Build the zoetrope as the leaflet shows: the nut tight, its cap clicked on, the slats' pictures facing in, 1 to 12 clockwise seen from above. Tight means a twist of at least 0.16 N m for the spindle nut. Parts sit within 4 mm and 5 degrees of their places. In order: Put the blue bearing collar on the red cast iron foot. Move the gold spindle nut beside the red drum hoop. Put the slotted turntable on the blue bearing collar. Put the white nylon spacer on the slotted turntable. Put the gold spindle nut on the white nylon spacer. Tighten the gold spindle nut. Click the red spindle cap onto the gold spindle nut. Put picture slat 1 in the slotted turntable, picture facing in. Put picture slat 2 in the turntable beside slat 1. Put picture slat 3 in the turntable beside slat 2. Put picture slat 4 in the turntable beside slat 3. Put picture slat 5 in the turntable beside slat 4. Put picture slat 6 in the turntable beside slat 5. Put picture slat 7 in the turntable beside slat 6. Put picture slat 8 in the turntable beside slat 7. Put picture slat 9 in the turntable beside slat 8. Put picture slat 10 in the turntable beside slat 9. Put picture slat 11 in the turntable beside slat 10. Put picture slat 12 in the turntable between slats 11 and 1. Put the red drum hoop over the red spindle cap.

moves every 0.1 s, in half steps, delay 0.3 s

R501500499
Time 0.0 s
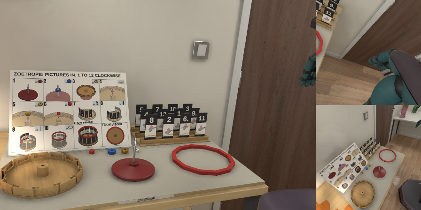C515 R617529452500600500494500600096t515488623i521606624m504606625r487607622l472604602e597452344

hold
Ri501500500r500489501l500498501
Ri502500500m501500500r500458494l502476507
Rm502500500r502437467l506446496
Rm502500500r503449447l507439468
Ri501500500r502476456l505461455
Rr501496479l501489465
Rl500501483
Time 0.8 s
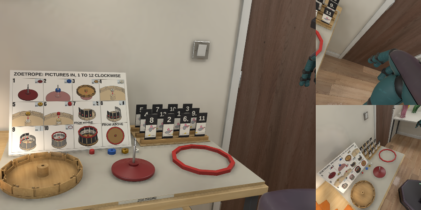C515 R617529452500600500494500600096t515488623i523605624m505606625r488563614l474577609e597452344

Rr500500498
Rr500501496l501500497 B503503500
B512512500
Rr500500498 B524524500
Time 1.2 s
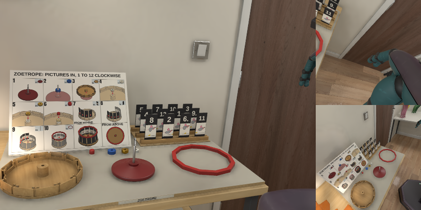C515 R617529452500600500494500600096t515488623i524605624m506606625r490539570l478539563e597452344

Rr500500499 B534534500
B538538500
B537537500
B532532500
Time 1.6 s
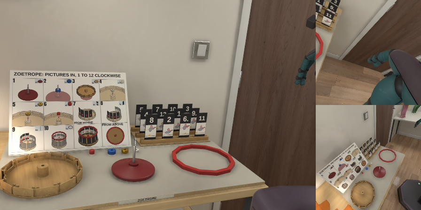C515 R611528458500600500494500600096t515488623i524605624m506606625r490540567l479539560e587452352

B523523500
B511511500
hold
hold
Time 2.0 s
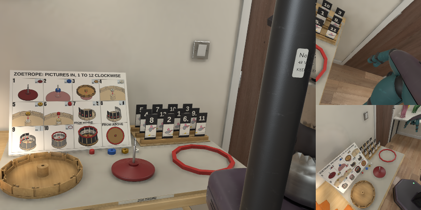C515 R593529473500600500494500600096t515488623i524605624m506606625r490540566l479539560e573452365

hold
hold
hold
hold
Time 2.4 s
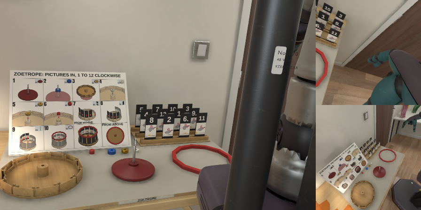C515 R593528473500600500495500600096t515488623i524605624m506606625r490540566l479539560e573452366

hold
R482508501500502500500t500503501i500496501m500496500
R459518503500506500500t500512501i500485501m500488500
R423534507500510503500m500488500
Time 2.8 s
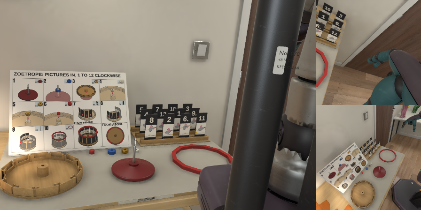C515 R593529474500600500494500600096t515488623i524605624m506606625r490540566l479539560e573452366

R398544509500514503500t500513500i500489500m500488500
R381552511500516503500t500511500i500489500m500488500
R375554511500518503500t500513500i500488500m500488500
R372556511501518504500t500514500i500489500m500488500
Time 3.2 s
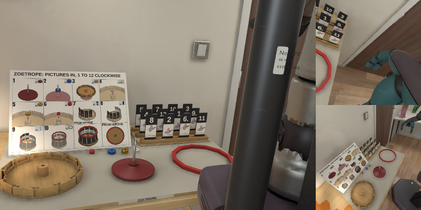C515 R585532475500600500498500600079t515499624i524591626m506595625r490540566l479539560e573452365

R371556513501518504500t500511500i500495500m500490500
R371556513503518503500t500503500i500496500m500495500
R371556513503518503500t500502500m500496500
R371554513503518503500t500502500i500497500l500500499
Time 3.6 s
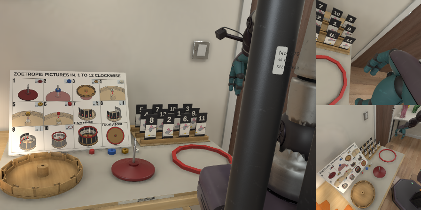C515 R561543477498600500509501600047t515516624i524578626m506579625r490540566l479539560e573452371

R371554513501518504500t501512498i500493499m500493498r500500498l500500498
R371554513501518504500t500504499i500497499m500498499r500500499l500500499
R372556511501518504500t500498500i500501500m500501500r500500501l500500501
R372556511503518503500r500500501l500500501
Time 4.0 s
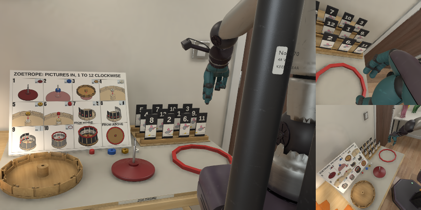C515 R542551479497600500518500598041t515518624i524575626m506575625r490540566l479539559e572452380

R374556513503518503500
R372554511504518504500i500501500
R372554511501518504500
R374554510501518504500
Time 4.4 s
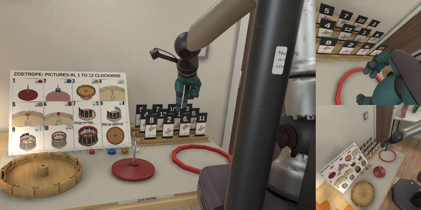C515 R521560481495600501527500596040t515519624i524574625m506574625r490540566l479539560e564455396

R375556511501518504500
R374556510503518503500
R374556510503518503500
R374554510503516503500e406584546
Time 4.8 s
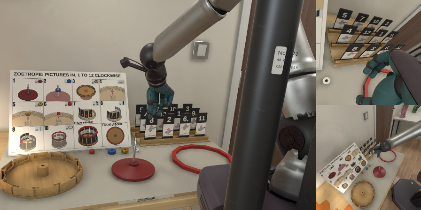C515 R499570484494600502537500593041t515518624i524575625m506575625r490540566l479539560e550463408

R378554509501516504500
R397546508501514504500
R421536507503510503500
R453520503501506501500
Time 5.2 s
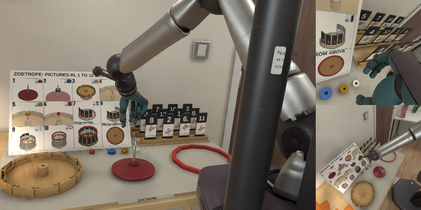C515 R478579486493600504546500589041t515518624i524575625m506575625r490540566l479539560e534475417

hold
R496500498
R500498497501500501500
hold
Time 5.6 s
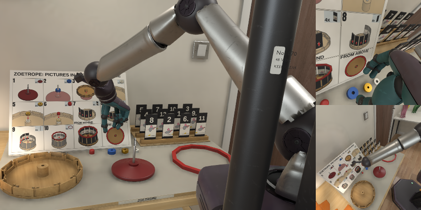C515 R465585487492600505552500586041t515518624i524575625m506575625r490540566l479539560e523487421

hold
hold
hold
hold
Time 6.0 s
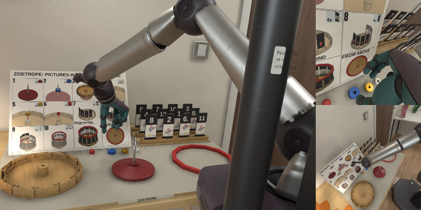C515 R465585487492600505552500586041t515518624i524575625m506575625r490540566l479539560e522487421

R504496499
R504494499
hold
R503496497
R503498497
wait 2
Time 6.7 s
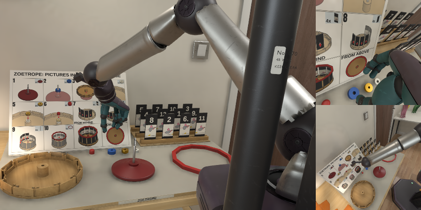C515 R465585487492600505552500586041t515518624i524575625m506575625r490540566l479539560e522487421

R506516497
R507536496
R510560496500502500500
R510572496
R510576496
R511572497e483538517
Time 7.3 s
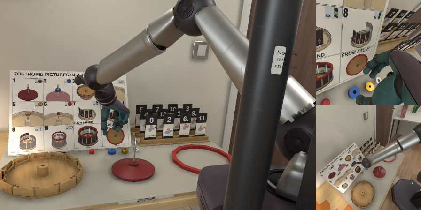C515 R465588487492600505552500586041t515518624i524575625m506575625r490540566l479539560e522488421

R509562497
R506550497
R503532497
hold
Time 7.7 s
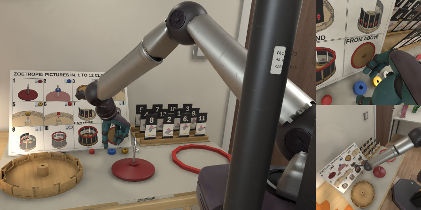C515 R467600487492600505552500585041t515518624i524575625m506575625r490540566l479539560e518493423

hold
hold
Rt500505500i500495500m500496500
hold
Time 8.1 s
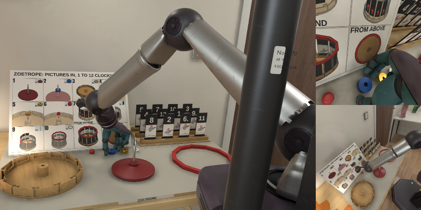C515 R467606487492600505552500585041t515518624i524575625m506574625r490540566l479539560e517497424

Rt500505500i500495500
Rt500504500i500495500m500496500
Rt500503500i500495500m500496501
Rt500503500i500495500
Rt500504500i500495500m500496500
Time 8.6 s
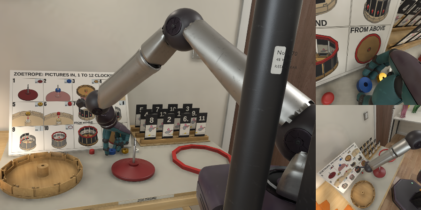C515 R467606487492600505552500585032t515523624i524570625m506571625r490540566l479539560e517497424

Rt500499500i500499500m500495500
Rm500495500
Rm500496500
Rm500495500
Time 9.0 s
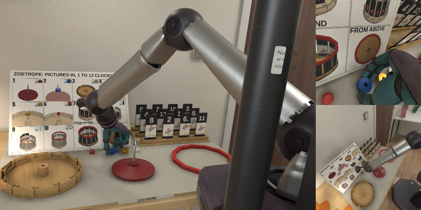C515 R467606487492600505552500585026t515526624i524565626m506568625r490540566l479539560e517497424

Rm500495500
Rt500506499i500497499m500499499
Rt501514497i499494498m500497498r500501498l500500498
Rt501521494i499491497m500494496r500500497l501500497
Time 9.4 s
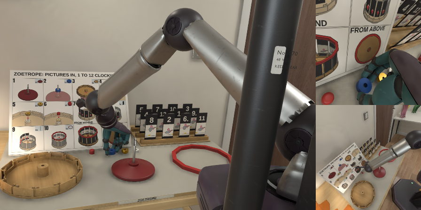C515 R467606487492600505552500585025t515524624i524565626m506563625r490540566l479539560e517497424

Rt501514497i499494499m500495498r500500497
Ri499493498m500494498r500500497l501501497
Rt501512497r500500497
Rr500500497l500500498
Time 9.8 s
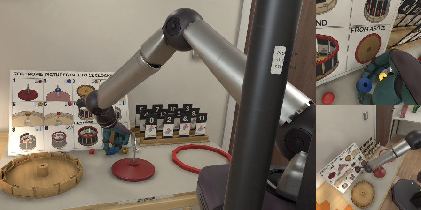C515 R467606487492600505552500585021t515526624i524564625m506562624r490540564l479539558e517497424

Rr500500497l500500498
hold
Rr500501497l500501498
R501496499
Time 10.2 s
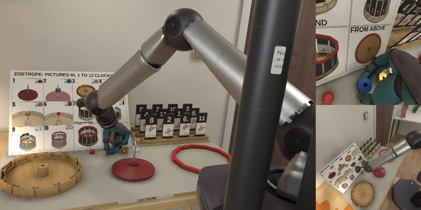C515 R467606487492600505552500585021t515526624i524563625m506562625r490540560l479540554e517497424

R501476499
R504454499500498500500t502513497r499501499l500501499
R514428495500486500500
R526420489500472500500
R534428484500460500500r500501499l500500499
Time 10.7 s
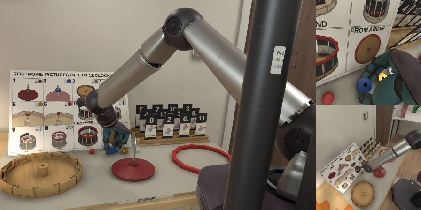C515 R467603487492600505552500585021t515526624i524563625m506562625r490541557l478541552e518495424

R540446481500454500500
R541460480500452500500t502515496i499493498r500501499
R540466481499450501500t501513497r500501499e564444489
R540468481499450501500e564450489
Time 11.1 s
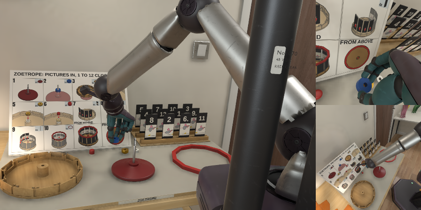C515 R471592485491600504535500594021t515526624i524563625m506562625r490542556l478542551e526483420

R540468481500450500500e564454489
R537470478500450500500
R534468475501450501500
R533470474500450500500
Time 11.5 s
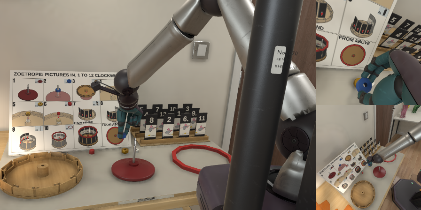C515 R477587482490600501511500599021t515526624i524563625m506562625r490543556l478541551e534476418

R529468472500450500500
R528468471500450500500
R525468471499450501500
R522470468499450501500t502513497i499494498m499495498
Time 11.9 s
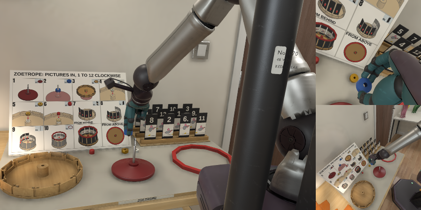C515 R483582478491600498478500598021t515526624i524563625m506562625r490543556l478541551e546468415

R519470465499450501500t502515496i499493498m499494498
R516470462500450500500t502517495i498492497m500493497
R514470459500450500500t502519495i498490497m500493497
R509470458500450500500
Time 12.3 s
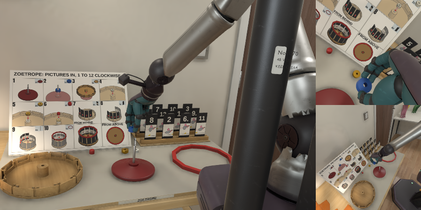C515 R486577473491599495452500587021t515527624i524564625m506562625r490543556l478541551e559464415

R509470458499450501500t502518495e616536552
R507468458499450501500e618548556
R509470458499450501500
R507480458500448503500
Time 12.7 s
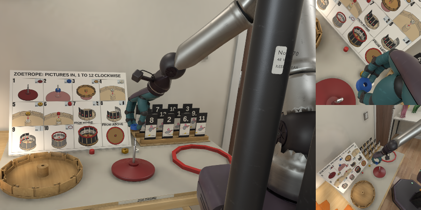C515 R488573467493600493432500573021t515527624i524564625m506562625r490543556l478541551e571465419

R508496459500452503500
R505522468500464503500
R503540480500478500500t501512497i499492498m500495498
R500538489
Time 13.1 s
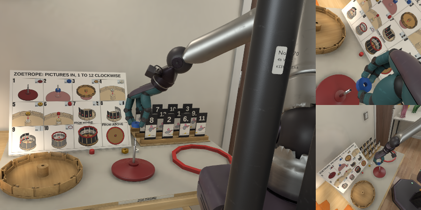C515 R489569460495599491414500550021t515527624i524564625m506562625r490543556l478541551e589473428

R500522494
R503508497500498500500
hold
hold
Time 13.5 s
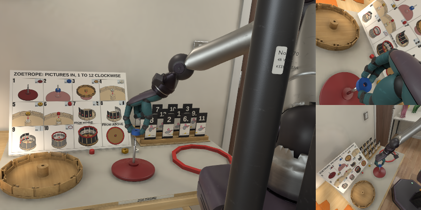C515 R489574457496599491408500539021t515527624i524564625m506562625r490543556l478541551e593480434

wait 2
R500498500
R499500501
R496502501
hold
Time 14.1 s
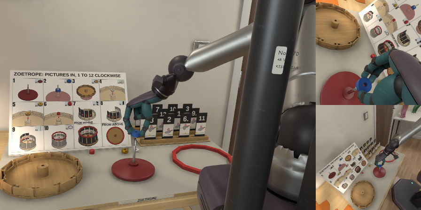C515 R490575457496599491408500538021t515527624i524564625m506562625r490543556l478541551e593481435

R499502499
R501506499
R501510499
R503514497
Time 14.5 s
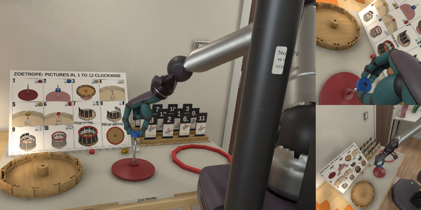C515 R489575457496599491408500538021t515527624i524564625m506562625r490543556l478541551e593482435

R503514497
R503514497
R501512499
R501514499
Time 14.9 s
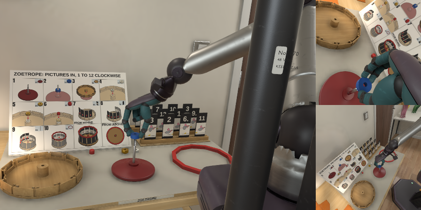C515 R489577457496599491408500538021t515527624i524564625m506562625r490543556l478541551e592482436

R501514499
R501514499
R501512499
R501512499
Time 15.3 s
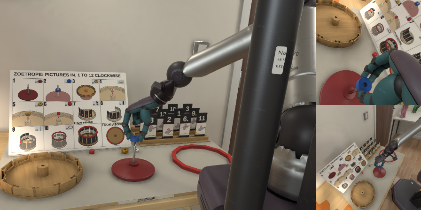C515 R489580457496599490408500538021t515527624i524564625m506562625r490543556l478541551e591482436

R503514497
R503514497
R501514499
R501512499
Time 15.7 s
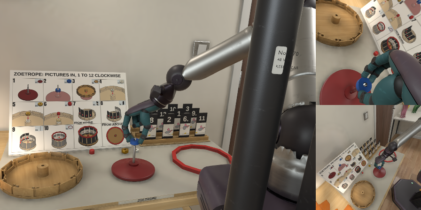C515 R489582457496599491408500538021t515527624i524564625m506562625r490543556l478541551e590483437

R501510499
hold
hold
Rm500496499
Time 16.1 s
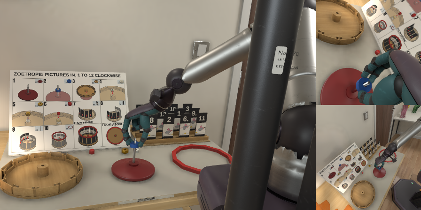C515 R489585457496599490408500538021t515527624i524564625m506562625r490543556l478541551e588483438

hold
hold
R501512499
R501526499e486506508
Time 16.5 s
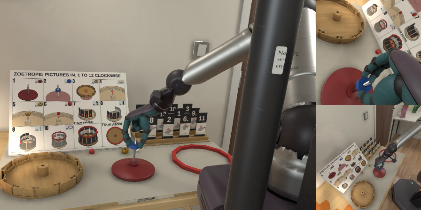C515 R489585457496599490408500538021t515527624i524564625m506562625r490543556l478541551e588483438

R501538499e477508511
R503542500e471506511
R501544499e467504509
R501542499e463502508
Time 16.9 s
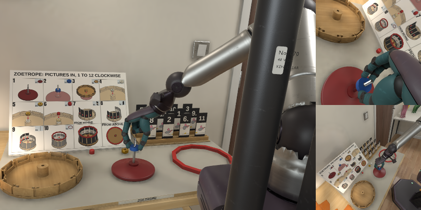C515 R489589457496599490408500538021t515527624i524564625m506562625r490543556l478541551e586484439

R501538499503500500500e466502505
R501528499e470502504
R501518499e480502502
Re490500501
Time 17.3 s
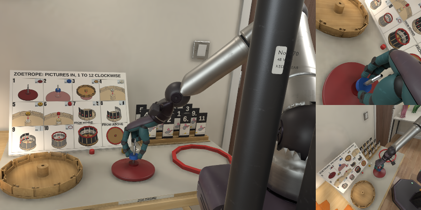C515 R489595457496599490408500538021t515527624i524564625m506562625r490543556l478541551e582484440

R503502500t501514496
Rt501516496i498491497m500495498
Rt501518495i498490497m500494498
Rm500493497
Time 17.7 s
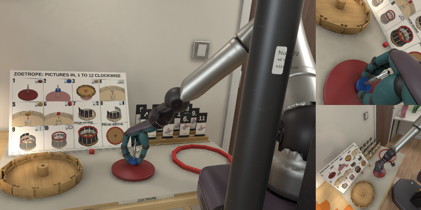C515 R489598457496600491408500538021t516527624i524563625m506562625r490543556l478541551e578484440

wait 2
Rt500509498i499495499m500497499
Rt500501500i500500501m500500501
Rt500498500i500502500m500502500
Rt500496500i500504500m500504500
Rt499491499i500510499m500513499r500499502l500499501
Rt499492500i500510500r500497503l501498505
Rt500497500i500507500m500508500r500498506l501499504
Ri500502500r500499504l501498504
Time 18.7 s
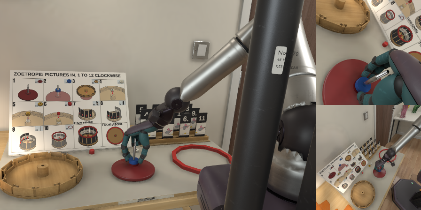C515 R489598458496600492408500538027t516523624i524567626m506565625r490543556l478541551e578484440

Rl500499504
Rr500500502l500500504
Rr500500502
Rr500500502l501500502
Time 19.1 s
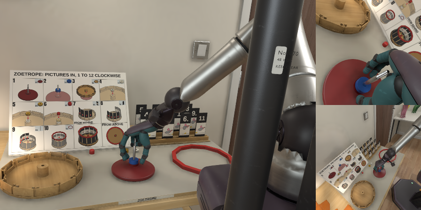C515 R489598458496600491408500538042t515518624i524575625m506575625r490540561l479539556e578484440

Rr500500502
Rr500500502
Rr500500502
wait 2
R502500496
hold
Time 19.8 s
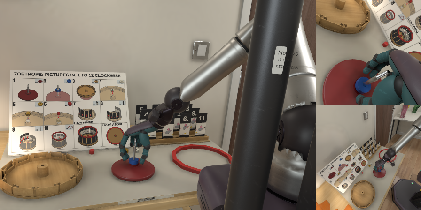C515 R489598458496600491408500538041t515519624i524575625m506575625r490540565l479539560e578484440

hold
hold
hold
R501486499
R501470499
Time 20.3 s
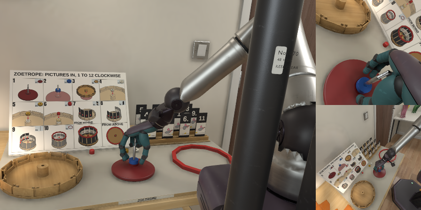C515 R489599457496600491408500538041t515519624i524575625m506575625r490540566l479539560e577484440

R501448499
R503434497
R503434497
R501444499
R501464499
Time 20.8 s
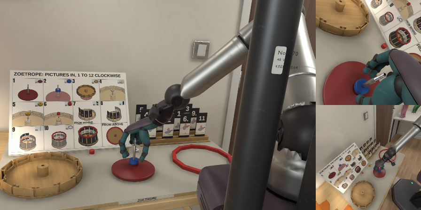C515 R489593457496600492408500538041t515519624i524575625m506575625r490540566l479539560e583484439

hold
hold
hold
hold
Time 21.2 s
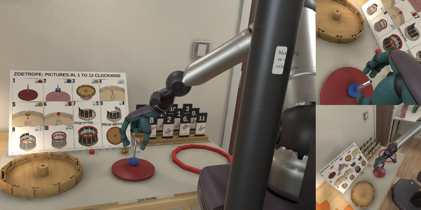C515 R489585457496600492408500538041t515519624i524575625m506575625r490540566l479539560e588483438

Rt500499500i500502500m500499500
Rt499493502i498509502m499491497
Rt499482501i495520501m499476479
Rt500474499i493524499m500470459
Rt501477497i494521496m500479459
